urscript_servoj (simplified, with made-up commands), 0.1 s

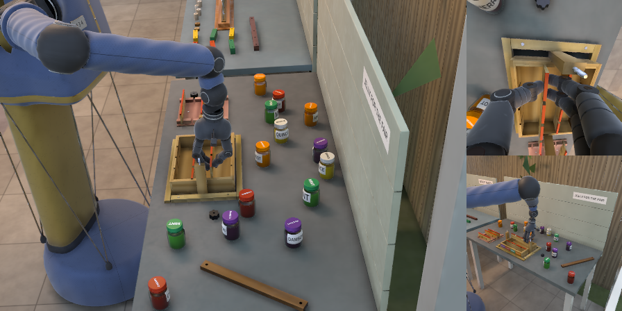R joints 111 47 -127 110 -66 15 -46, 676 -306 95, -13 7 -99, -96 -27 11, 0, tips 0 -10 176, 15 12 177, -15 12 178. Torso joints 694. Base. Camera 1213 -1734 1185, -25 78 -58, 96 27 -6
servoj([1.9313, 0.8183, -2.2080, 1.9195, -1.1518, 0.2553, -0.7949])
rq_move(255)
set_thumb([0.000, -0.010, 0.176])
set_index([0.015, 0.012, 0.177])
set_middle([-0.015, 0.012, 0.178])
set_torso([0.694])
set_base([0.000, 0.000, 0.0000])

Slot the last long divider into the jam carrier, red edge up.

servoj([1.9291, 0.8180, -2.2086, 1.9191, -1.1506, 0.2541, -0.7993])
set_thumb([0.000, 0.006, 0.168])
set_index([0.015, -0.002, 0.172])
set_middle([-0.015, -0.004, 0.170])
set_base([0.000, 0.000, -0.0002])
